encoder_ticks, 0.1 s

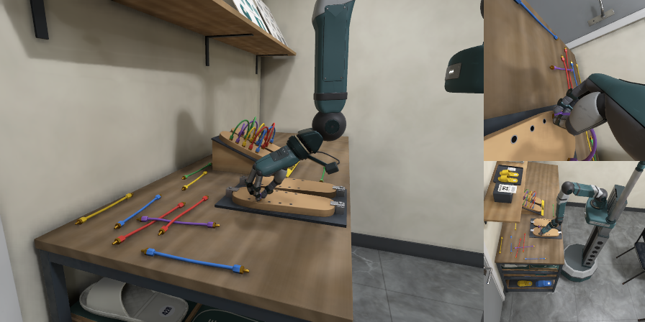R joints -24 68 116 -53 -32, 517 201 48, 38 -17 -91, 65 75 13, 2, tips 16 38 123, 24 53 125, 7 56 125. Torso joints 806. Base. Camera 219 822 307, 48 -84 -25, -87 -50 1
1771,2816,3364,1447,1690,2,16,38,123,24,53,125,7,56,125,806,0,0,2048

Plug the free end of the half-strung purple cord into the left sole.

1773,2830,3350,1451,1689,0,18,59,114,21,42,120,6,44,119,805,0,0,2048
